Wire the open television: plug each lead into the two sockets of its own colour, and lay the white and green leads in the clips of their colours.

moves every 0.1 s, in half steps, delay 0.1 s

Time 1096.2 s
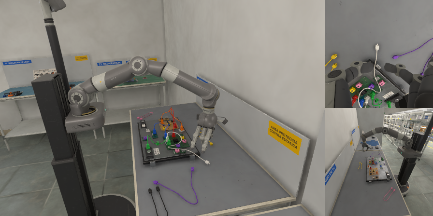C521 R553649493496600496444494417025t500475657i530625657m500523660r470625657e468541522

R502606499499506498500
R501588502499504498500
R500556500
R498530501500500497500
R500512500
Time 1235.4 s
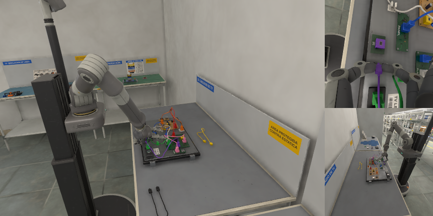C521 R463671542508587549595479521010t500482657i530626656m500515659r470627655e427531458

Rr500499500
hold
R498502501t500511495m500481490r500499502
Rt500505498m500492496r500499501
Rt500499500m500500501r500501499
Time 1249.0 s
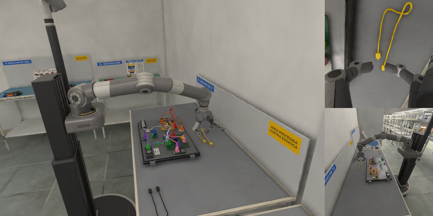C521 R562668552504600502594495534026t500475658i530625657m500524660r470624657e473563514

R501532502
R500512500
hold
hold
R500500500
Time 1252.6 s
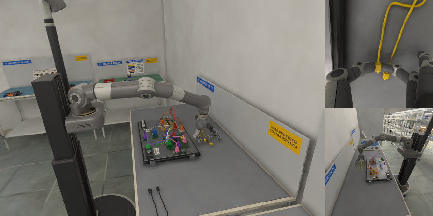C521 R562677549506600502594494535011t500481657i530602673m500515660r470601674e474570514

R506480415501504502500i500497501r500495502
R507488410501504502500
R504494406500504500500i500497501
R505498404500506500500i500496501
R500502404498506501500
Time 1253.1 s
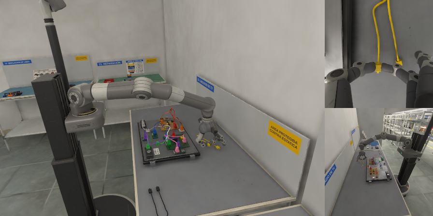C521 R563673525505600503595494531011t500481657i530598675m500515660r470595676e471567501

R496504408498504501500e485508456
R488506414500504500500e483504450
R480508417500504500500e477496450
R473514428500504500500e478496451
R473520441500504500500
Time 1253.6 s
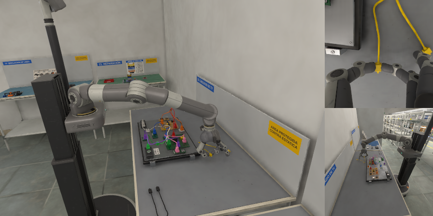C521 R560675501505600502596494526011t500481657i530594676m500515660r470595676e467568489

R476524455
R482526473
R489524488
R495518496
R496516498
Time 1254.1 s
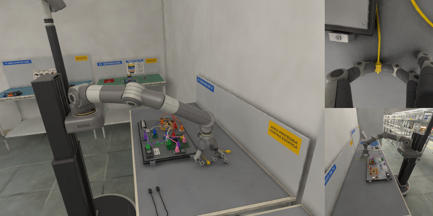C521 R555681492507600503596493525011t500481657i530596675m500515660r470596675e463568481

R499512498498502504500
hold
hold
Rt500504498m500492496r500498501
Rt500502500i500499500m500497499r500499500
Rt500499500i500499500m500501500r500499500
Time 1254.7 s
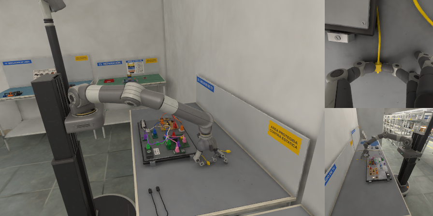C521 R555681492508600502596491525011t500481657i530597675m500515660r470597675e462568480

Rt500498500i500500501m500502500r500500501
Rt500496500i500500501m500503500r500500501
Rt500495499m500504499
Rt500495500i500507496m500506500r500510494
Rt500497500i500514492r500516490
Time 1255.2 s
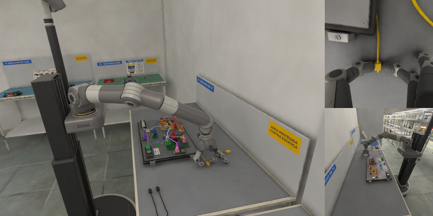C521 R555681492508600502596492525018t500477657i530598674m500518660r470599674e462568480

Rt500499501i500524484r500516490
Rr500522483
R500502503500500503500i500516487r500513490
Ri500507495r500508494
Rt500500501
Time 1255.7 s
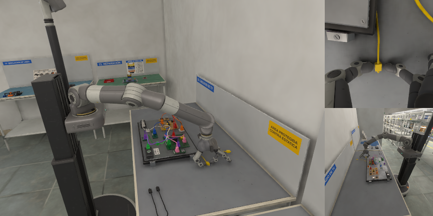C521 R555682491506600502597494525025t500475657i530622659m500523660r470623658e463569481

Ri500500501
hold
hold
R501490502500506500500t500499501
R500476503500512500500i500501499
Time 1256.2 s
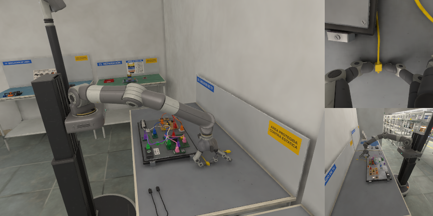C521 R555682492505600502597495525025t500475657i530624658m500523660r470625657e463569481

R498468501500526500500
R500466500500542500500
R501474502500558500500e497478502
R500486503500568500500e498484504
R498494501500572500500e503488510
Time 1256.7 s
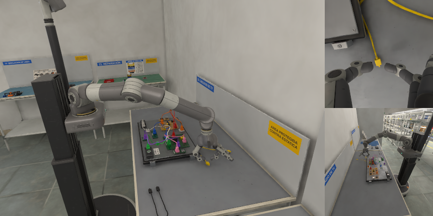C521 R555675492506600500600495492025t500475658i530623658m500523660r470625657e462563482

R500494500500572500500
R500494500498572501500
R501496502498572501500
R500498503500572500500e505496514
R498496501500572500500
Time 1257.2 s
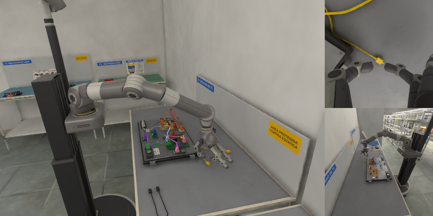C521 R555673492504600496571495430025t500475658i530623658m500523660r470625657e464560486

R498496501500572500500
R501498502500572500500
R500500500500572500500e507508510
R498502501498572501500
R499502498498572501500
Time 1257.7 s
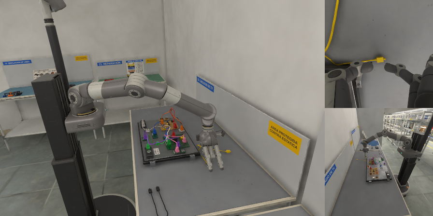C521 R554673492500600495508495400025t500475658i530623658m500523660r470625657e466560490

R501502502500572500500
R498502501500572500500
R497502500500572500500
R500502500500570500500e504512502
R501502502498570501500
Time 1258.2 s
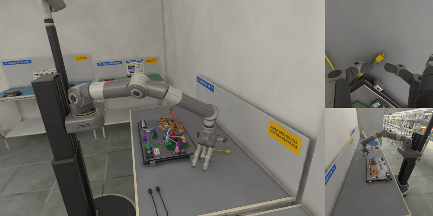C521 R554673492496600496442494419025t500475658i530623658m500523660r470625657e468561494

R500504500498568501500
R500504500500560500500
R497504500500544500500
R500504500500528500500
R500502500500514500500
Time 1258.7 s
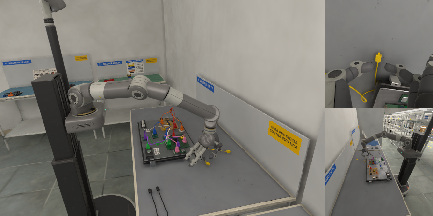C521 R554674492494600498406494465025t500475658i530623658m500523660r470625657e469564495

hold
hold
R499512498500498500500
R499526498
R499532498500498500500
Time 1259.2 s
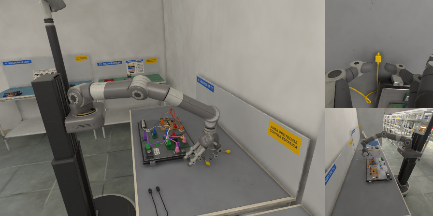C521 R554675492494600499405494471025t500475658i530623658m500523660r470625657e469565496

R500528500
R500524500
R500518500
R500510500
Rt500499501
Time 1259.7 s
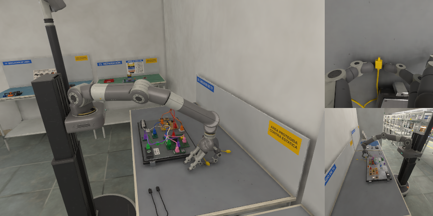C521 R554682492494600499405494470024t500476657i530623658m500523660r470625657e470570496

hold
hold
Rt500503502m500495500
hold
Rt500503501m500495500
Rt500503501m500495500
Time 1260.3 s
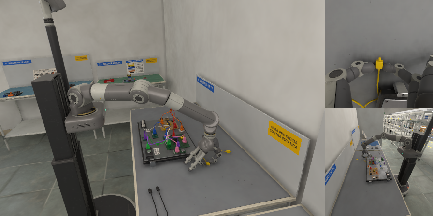C521 R554682492495600499405495470018t500478657i530623658m500519660r470625657e470569496

Rm500495500
Rt500502501m500495500
Rt500499500i500501499m500498498
Rt500501499i500499501m500495496r500497502
Rt500503498i500494505m500492495r500493506
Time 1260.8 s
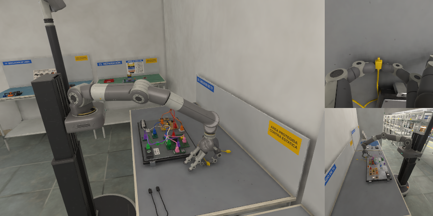C521 R554682492494600499405494470013t500480657i530623659m500516660r470625657e470570496

Ri500491507r500493506
Rt500504499i500491507m500492496r500492506
Ri500492506m500492497r500492506
Rt500504500i500492505r500492506
Ri500492505r500492505
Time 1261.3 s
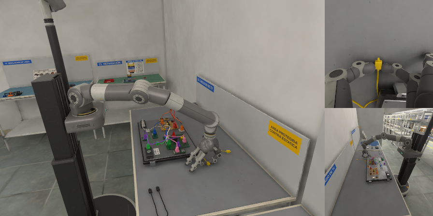C521 R554682492494600499405494470011t500480656i530614666m500515659r470614666e470570496

Rt500505499i500492505m500491496r500492505
R498500501i500492505r500492505
R500490500i500492505r500492505
R500478503500496500500i500492505r500492505
R497466510500488500500i500493504r500493504
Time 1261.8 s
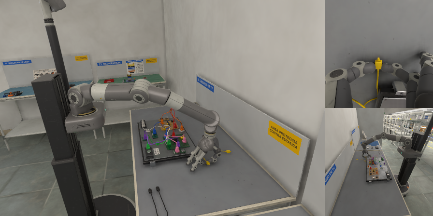C521 R554681492493600498405493470011t500480656i530605672m500515660r470605672e470569496

R494462519500474503500e496470501
R489466528496460505500e498470507
R486474538496448508500
R485482544496442508500i500498501r500498501
R485490539495446506500
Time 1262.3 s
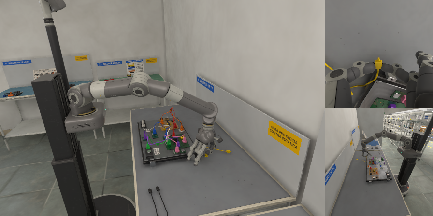C521 R551672499490599493422488438011t500480656i530600674m500515660r470600675e469561498

R489498531495458506500
R493506520496474505500
R496512511498486501500
R498510504
R499504498500500500500
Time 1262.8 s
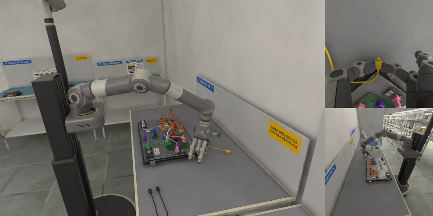C521 R549673506490599487444483419011t500480656i530598675m500515660r470598675e470558503

hold
R500500500
R500500500500500500500
hold
hold
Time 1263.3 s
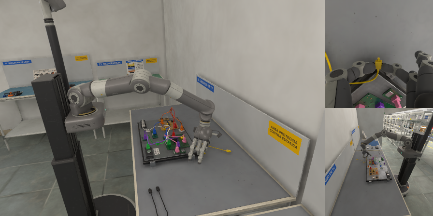C521 R549673505490599487444483419011t500480656i530598675m500515660r470598675e470558503

hold
hold
R498508501506502511500
R498518501510502517500
R501524502500500507500
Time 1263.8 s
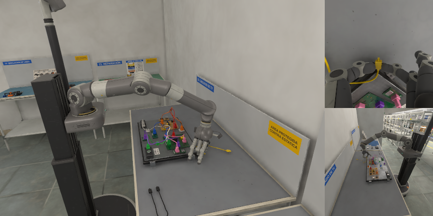C521 R548675506485598490444483419011t500480656i530598675m500515660r470598675e471561504

R500520503486498491500
R498512504476494478500e495452506
R497508502473492471500
R498506501473490468500
R500504503473490468500
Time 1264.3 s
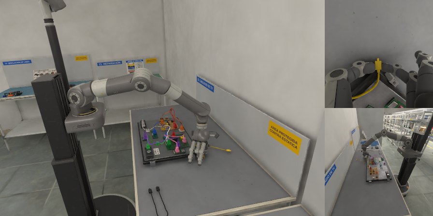C521 R549679505500596473444477420011t500480656i530598675m500515660r470598675e471557507

R498504504473490465500
R498504504475490467500
R495504506483492478500e498474570
R496504505492494489500e498484574
R498502504494496492500e496488584
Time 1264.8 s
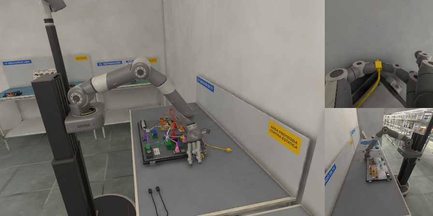C521 R549680505526586456445476420011t500480656i530598675m500515660r470598675e469545521

R488512504e496502604
R485516504495500496500e491514624
R500498503494498492500e483520633
R504494502493498490500e482524612
R504494502492498489500
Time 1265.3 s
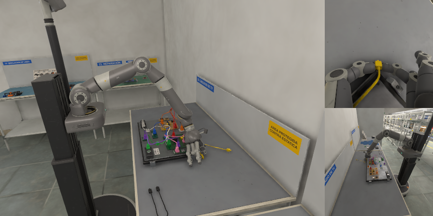C521 R549680505533582453445476420011t500480657i530598675m500515660r470598675e467545549

R504494502493498490500
R498502501492496489500
R497504500488494484500
R500500503486494481500
R501498502486494481500
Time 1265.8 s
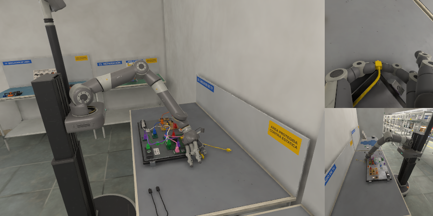C521 R549679505544573448445476420011t500480657i530598675m500515660r470598675e461555572

R503498500486494481500
R501498502488496484500t500505498i500499500m500490495r500499500
R500500503493498490500
hold
Ri500498501r500498501
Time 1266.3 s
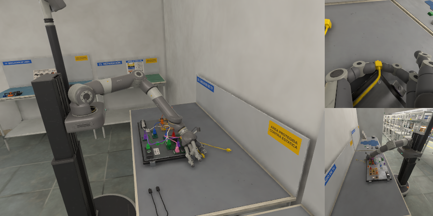C521 R550678505554562444445476420011t500481657i530597675m500515660r470597676e451574591

hold
R500498500
R502486499
R505472496501500502500
R508458494509502508500
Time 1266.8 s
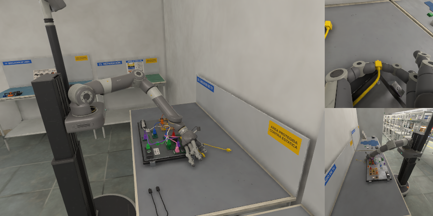C521 R550677505554563444445476420011t500481657i530595676m500515660r470595677e451573592

R512450489515504514500e536380422
R515448486519504518500e537372394
R513450488523502523500e534374369
R516448488525500523500e526386355
R516446485527498525500e516408355
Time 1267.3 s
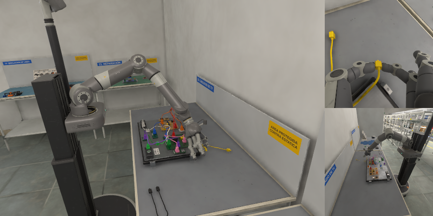C521 R553664503542578454446480418011t500480657i530595676m500514660r470595677e459545570

R518436484527490529500e507426357
R518428484527484532500e501446366
R518418481526476531500e496462375
R517408480524466532500
R514404479519456531500
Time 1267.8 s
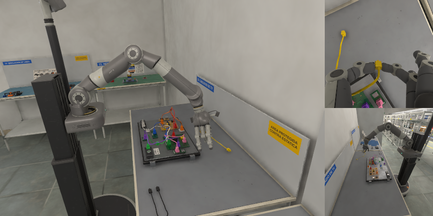C521 R558643498521596481468488406011t500480657i530595676m500514660r470595677e460526529

R511410482515448529500
R506424488509440526500
R504436492504434519500
R502444496501428514500
R499450498500426513500
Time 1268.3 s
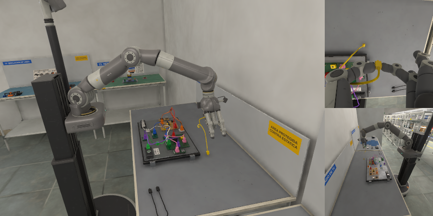C521 R559622496507600494529493404011t500480657i530595676m500514660r470595677e460528516

R499452498498426511500
R499452498494426509500
R497452500493426508500
R498452501493426508500
R500452500493426508500
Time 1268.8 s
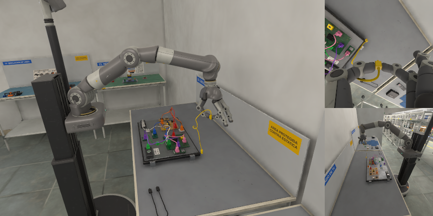C521 R559610496503600493581494441011t500480657i530595676m500514660r470595677e460528514

R498452501492426506500
R497452500491428504500
R497456500491434502500
R498468501493448500500
R499478498494466502500
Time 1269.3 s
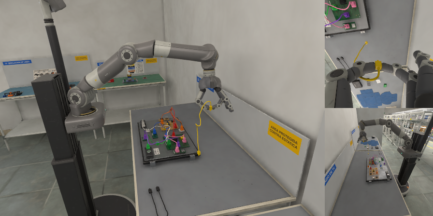C521 R558597496506599488600495505011t500480657i530595676m500514660r470595677e457523514

R499488498496482501500
hold
R498498501
R500500500500500500500
R500500500
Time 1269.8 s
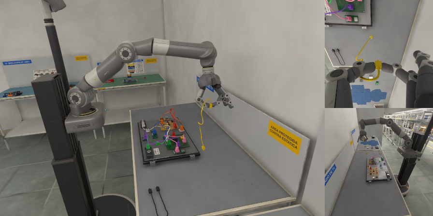C521 R558595495507599486598495517011t500480657i530595676m500514660r470595677e455521515

hold
hold
hold
hold
hold
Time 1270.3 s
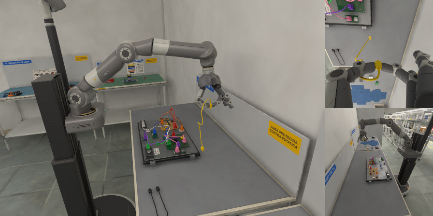C521 R558595495507599486598495517011t500480657i530595676m500514660r470595677e455521515

hold
hold
hold
hold
hold
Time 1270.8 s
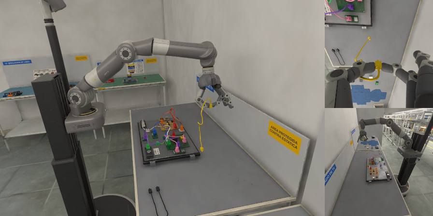C521 R558595495507599486598495517011t500480657i530595676m500514660r470595677e455521515

hold
hold
hold
hold
hold
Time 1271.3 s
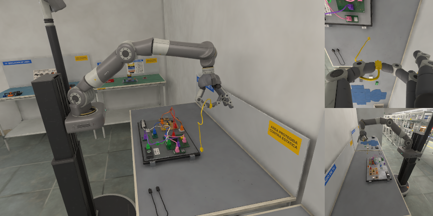C521 R558595495507599486598495517011t500480657i530595676m500514660r470595677e455521515

hold
hold
R510524500503500500500
R518550501t500511495i500504498m500481489r500504498
R526568501503500500500t500518490i500505497m500471480r500505497
R528572504503498500500t500522487i500503498m500466474r500503498
